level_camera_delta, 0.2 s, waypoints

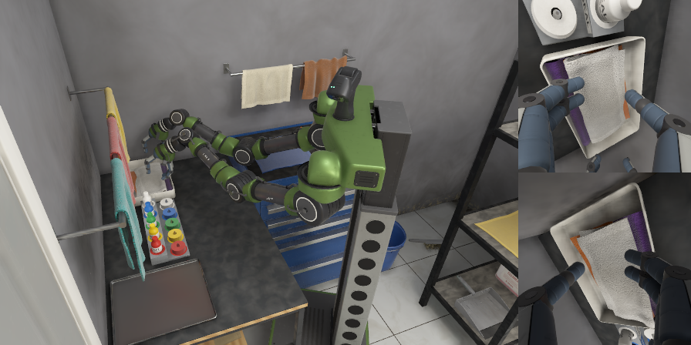R -504 975 1550, -36 93 -2, 93 36 5, 49, tips 0 -34 146, 12 33 147, -12 33 147. L -450 975 1373, -42 90 -4, -90 -43 -9, 50, tips 0 34 145, 12 -33 147, -12 -33 147. Base. Camera 1104, 0 58 82, 100 0 0

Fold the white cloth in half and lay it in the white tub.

R503495500500499500502t500498500i500502500m500502500 L502496500501500499502t500500500i500500500m500498500 B500500500
